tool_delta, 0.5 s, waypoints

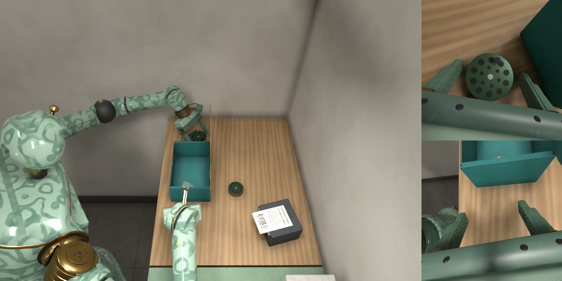R -90 898 487, -11 81 58, 99 2 16, 84. L -45 964 870, 46 83 -32, -57 0 -82, 94. Base. Camera 986, 1 75 66, 100 -1 0

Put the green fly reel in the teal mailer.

R501500500498500500500 L499499504500500501467 B500500500
